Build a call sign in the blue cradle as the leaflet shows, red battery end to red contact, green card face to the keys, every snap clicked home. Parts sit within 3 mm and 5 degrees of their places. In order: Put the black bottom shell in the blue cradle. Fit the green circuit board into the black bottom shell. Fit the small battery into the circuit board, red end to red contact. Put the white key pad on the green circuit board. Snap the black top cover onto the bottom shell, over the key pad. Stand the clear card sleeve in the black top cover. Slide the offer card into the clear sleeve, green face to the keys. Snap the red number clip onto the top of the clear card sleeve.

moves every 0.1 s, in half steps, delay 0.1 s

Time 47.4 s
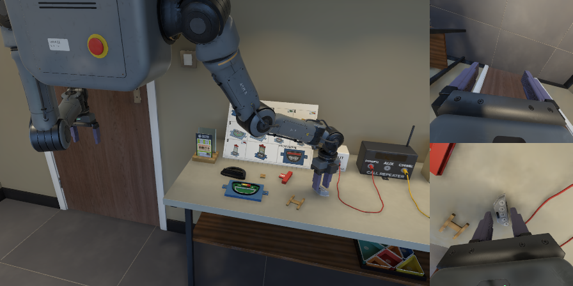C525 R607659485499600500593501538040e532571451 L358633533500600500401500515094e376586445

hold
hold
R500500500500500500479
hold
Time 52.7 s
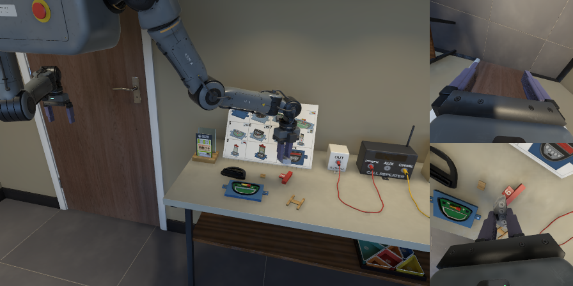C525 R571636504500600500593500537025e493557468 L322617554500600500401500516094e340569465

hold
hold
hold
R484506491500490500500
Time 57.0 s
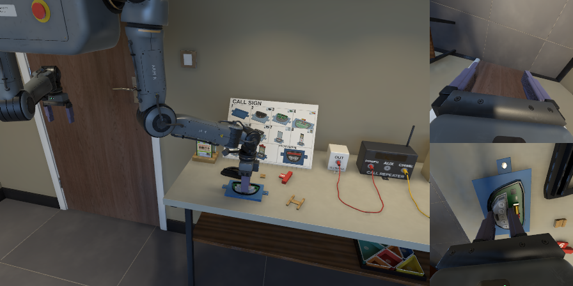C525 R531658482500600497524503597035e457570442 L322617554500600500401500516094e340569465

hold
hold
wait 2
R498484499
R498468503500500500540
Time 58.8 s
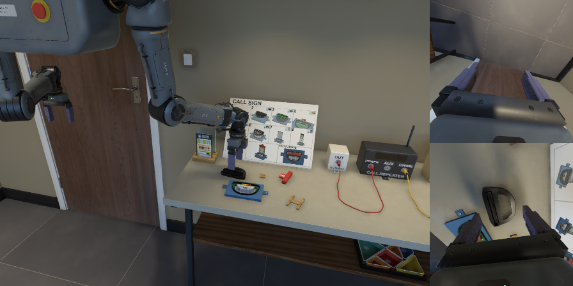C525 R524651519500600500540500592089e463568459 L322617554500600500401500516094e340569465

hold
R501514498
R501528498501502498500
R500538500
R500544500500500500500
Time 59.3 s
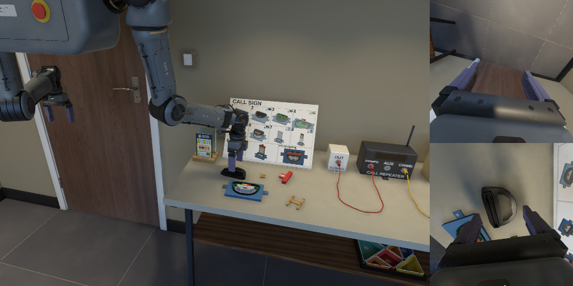C525 R524655519500600501540499591089e464567461 L322617554500600500401500516094e340569465

R500536500
R500522500
R502510501
R501504498
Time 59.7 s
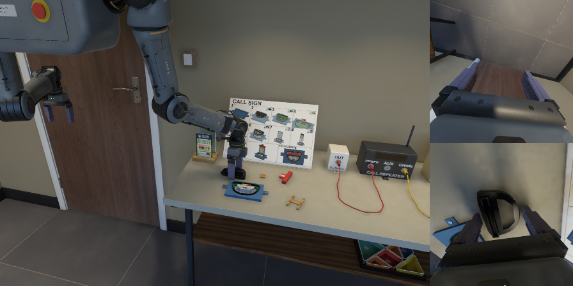C525 R524662519500600500540500592089e465567463 L322617554500600500401500516094e340569465

hold
R500500500500500500477
hold
hold
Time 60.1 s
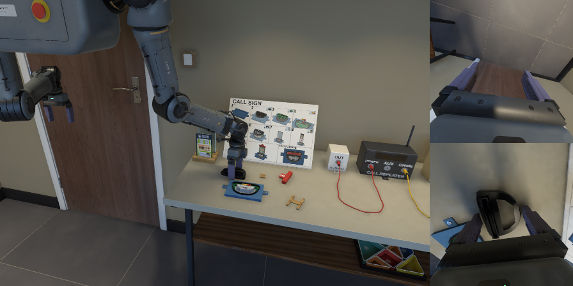C525 R524663519500600500540500592089e466567463 L322617554500600500401500516094e340569465

hold
hold
hold
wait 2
R500480500
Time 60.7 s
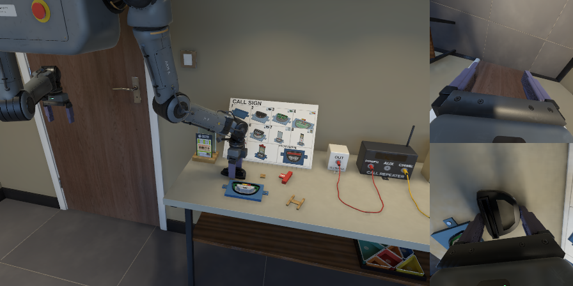C525 R524662519500600500540500592078e466567463 L322617554500600500401500516094e340569465

R500460497500496500500
R501450491500480500500
R503448485500460500500
R505456479500442500500
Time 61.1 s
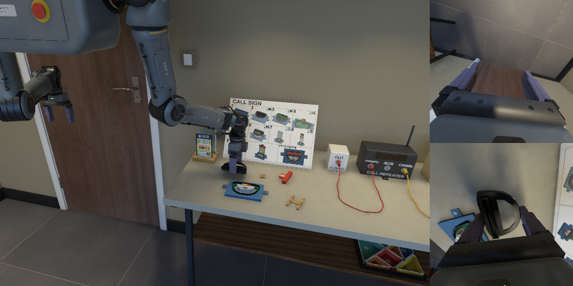C525 R524654518500600501530499595078e464568459 L322617554500600500401500516094e340569465

R507468473500428500500
R508474471500422500500
R507474473500422500500
R507478473500424500500
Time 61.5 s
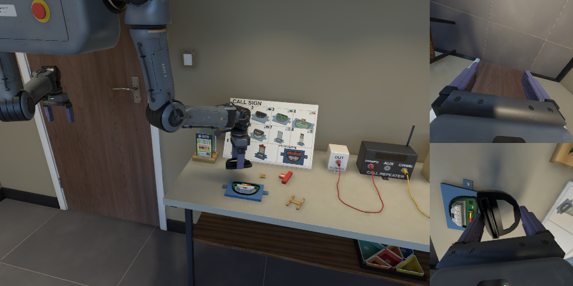C525 R526646511501600501468499595078e463569448 L322617554500600500401500516094e340569465

R505482472499424502500
R506490470499422502500
R508496471500422500500
R508500471500422500500
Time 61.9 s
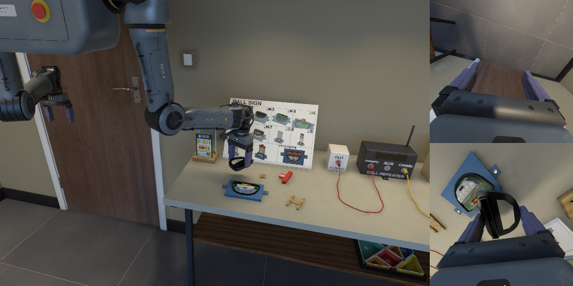C525 R527643505500600500420500560078e464569443 L322617554500600500401500516094e340569465

R507500473500424500500
R506500475500424500500
R505500472500422500500e521498483
R506502470499422502500e527496482
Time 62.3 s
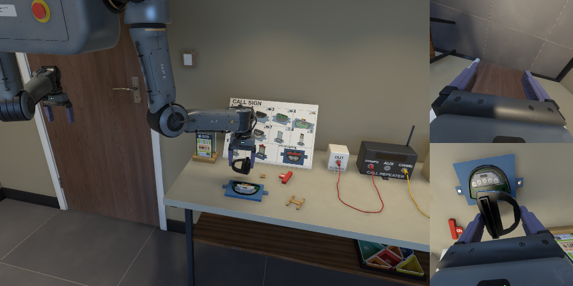C525 R528643499500600500401500512078e466569440 L322617554500600500401500516094e340569465

R508504471499424502500
R507512473502424501500
R505520472502422501500
R506526470500422500500
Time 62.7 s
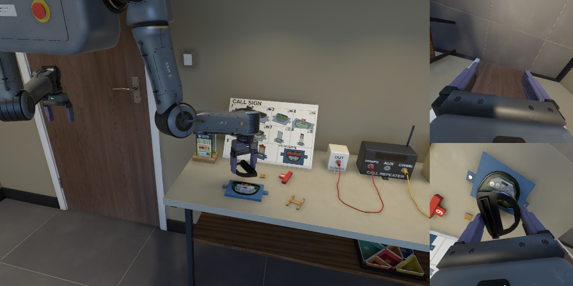C525 R530646492500600500415500447078e475567433 L322617554500600500401500516094e340569465

R507528473500424500500
R507528473500426500500
R506526475500430500500
R505520479502444501500e535482478
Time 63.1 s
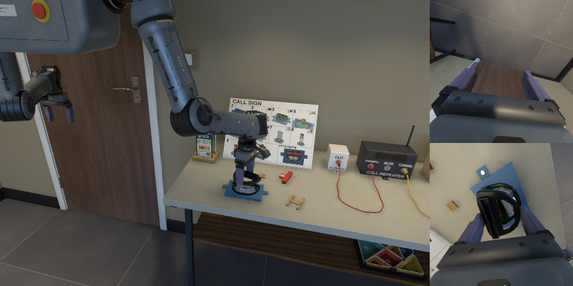C525 R531651487500600499452499412078e485563426 L322617554500600500401500516094e340569465

R504512488502462501500
R502506494500482500500
hold
R500500500
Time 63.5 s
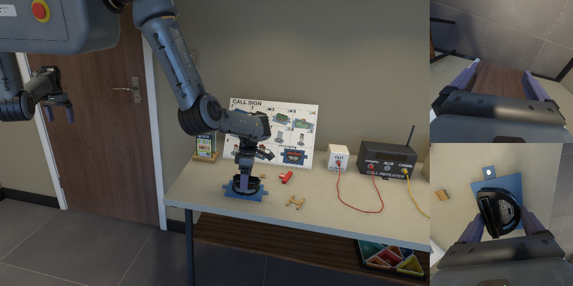C525 R531654484500600500475500403078e491560423 L322617554500600500401500516094e340569465

R500500500500500500500
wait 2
R498510503
R497520505
R498522503
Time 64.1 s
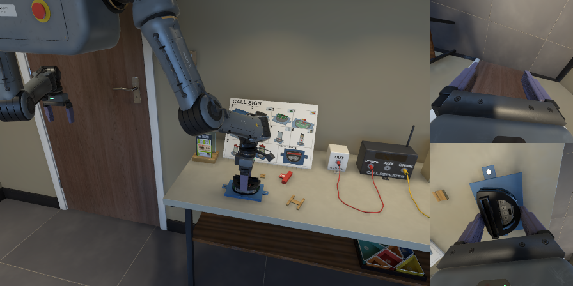C525 R531656485499600500475499403078e491560423 L322617554500600500401500516094e340569465

R500518500
R501518498
R498520499500500500500
hold
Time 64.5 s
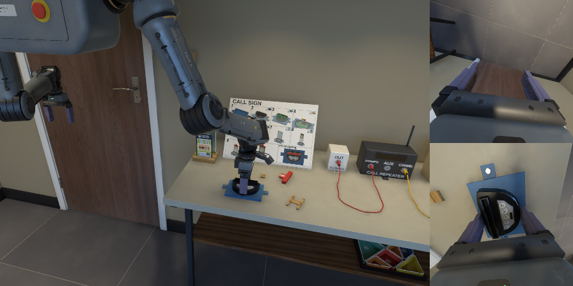C525 R531658485500600500475500403078e492560424 L322617554500600500401500516094e340569465

R500514500
hold
hold
R500508500
R500502500498502499510
R500502500498502499509
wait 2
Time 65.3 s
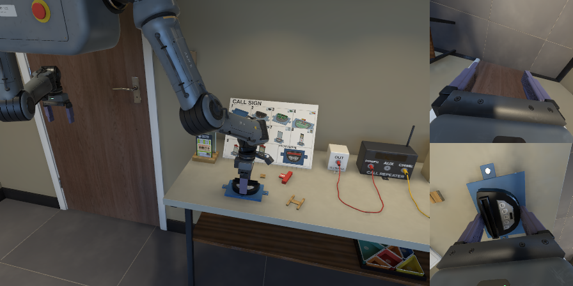C525 R531658485500600500475500403078e492560424 L322617554500600500401500516094e340569465

hold
hold
R500498500
hold
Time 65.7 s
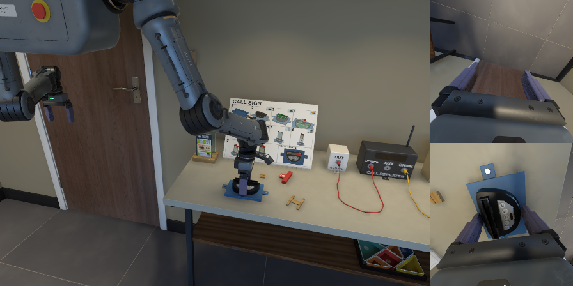C525 R531659485500600499474499403087e492560424 L322617554500600500401500516094e340569465

hold
hold
R500496500 L500496500
R500484500e497484500 L500484500e500484500
R500468500e497466500 L500468500e500466500
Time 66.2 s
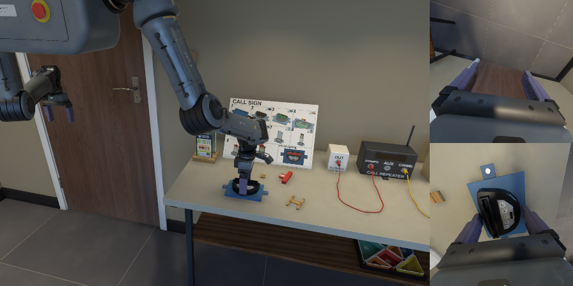C525 R531658485500600499474499403087e492560424 L322616554500600500401500516094e340569465

R500456500e498458499 L500454500e500458500
R500450500e500460497 L500450500e500460500
R500454500e500460497 L500456500e500460500
R500460500e500460500 L500460500e500460500
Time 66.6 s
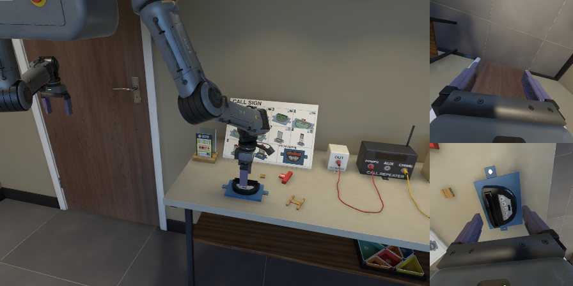C525 R531648485500600499474499403087e491552423 L322606554500600500401500516094e340561465

R500462500e500460500 L500460500e500460500
R500466500e502460501 L500466500e500460500
R500480500e502468504 L500482500e500466500
hold
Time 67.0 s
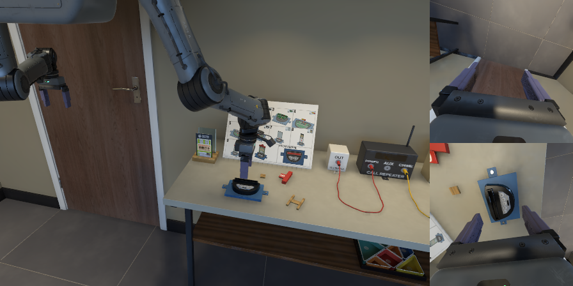C525 R531640485500600499474499403087e491543423 L322598554500600500401500516094e340552465

hold
R500500500
hold
R500500500500500500460
R495494507500508500460
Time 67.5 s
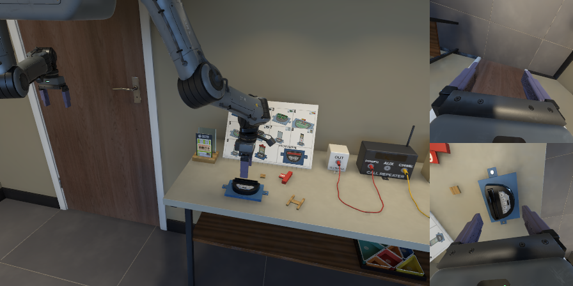C525 R531640485500600499474499403087e491542424 L322598554500600500401500516094e340551465

R490486518500520500460
R483474535500538500500
R475462551500558500460
R468452560500570500470
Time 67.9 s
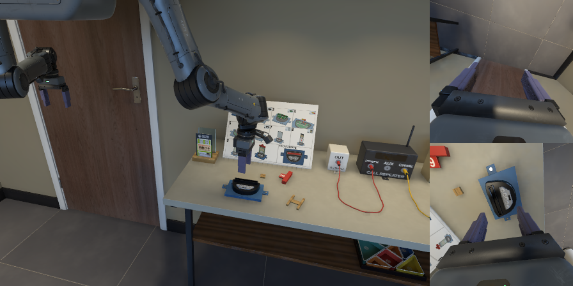C525 R528635490500600499453499411051e485545428 L322598554500600500401500516094e340550465

R465450564500574500500e423528554
R465454564500576500500
R465460564500576500500
R467470565500576500500
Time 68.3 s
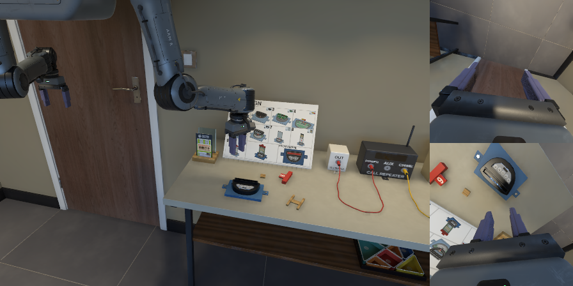C525 R522626502500600500417500445030e472549437 L322598554500600500401500516094e340550465

R467484565500574500500
R467494565500574500500
R467498565500576500500
R465500564498576499500
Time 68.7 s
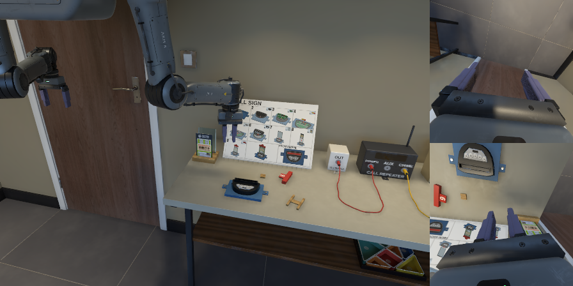C525 R513622519499600500400499507028e465550447 L322598554500600500401500516094e340550465

R465500564498576499500
R468500563501576498500
R468500563501574498500
R465500564500574500500
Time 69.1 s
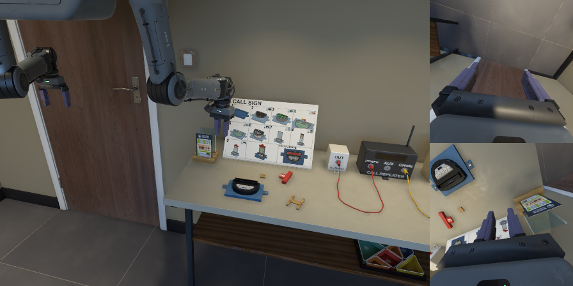C525 R507622531500600500417500556028e465550453 L322598554500600500401500516094e340550465

R464500565500576500500
R465500564500576500500
R468498563500576500500
R468498563501574498500
